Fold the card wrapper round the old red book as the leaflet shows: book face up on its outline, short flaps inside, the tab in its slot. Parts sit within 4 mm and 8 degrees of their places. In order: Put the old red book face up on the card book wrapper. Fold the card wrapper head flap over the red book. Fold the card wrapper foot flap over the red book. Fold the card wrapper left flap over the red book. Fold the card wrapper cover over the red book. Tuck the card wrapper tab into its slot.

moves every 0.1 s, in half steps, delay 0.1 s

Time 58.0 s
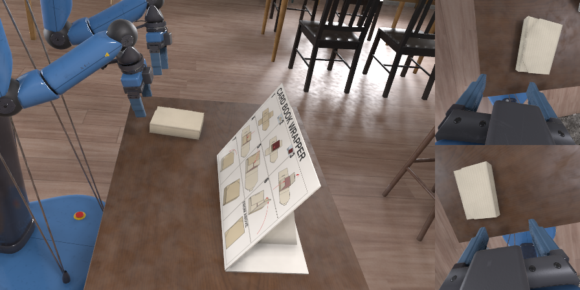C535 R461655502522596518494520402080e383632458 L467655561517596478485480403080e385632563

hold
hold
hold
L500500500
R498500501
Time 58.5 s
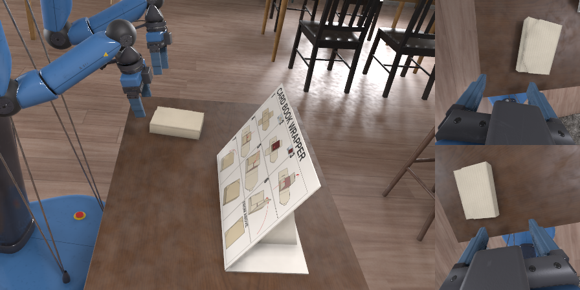C535 R461655502522596518494520402080e383632458 L467655561517596478486480403080e385632563

hold
R498500499
hold
hold
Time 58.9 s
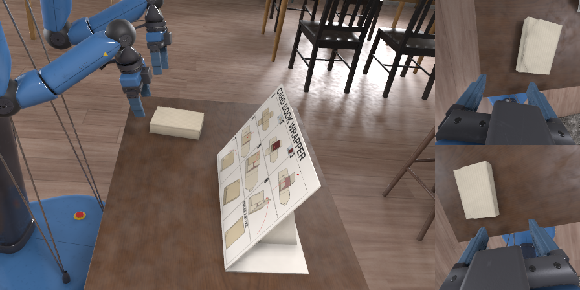C535 R461655502522596518494520402080e383632458 L468655561517596478486480403080e385632563

hold
hold
hold
hold
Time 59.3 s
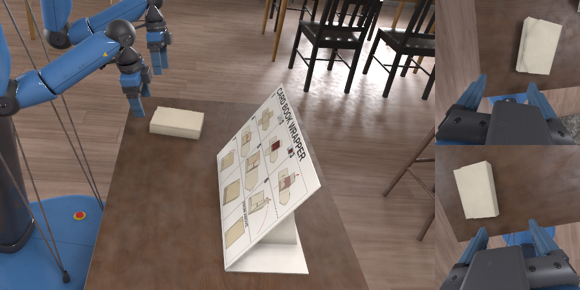C535 R461655502522596518494520402080e383632458 L468655561517596478486480403080e385632563

hold
hold
hold
hold
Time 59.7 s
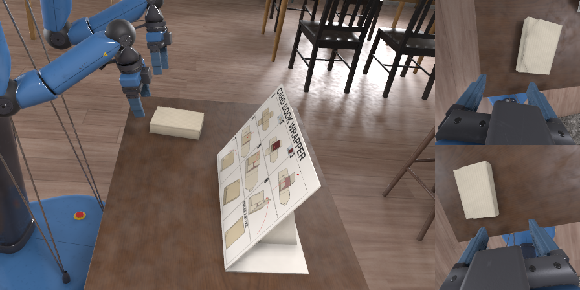C535 R461655502522596518494520402080e383632458 L468655561517596478486480403080e385632563

done
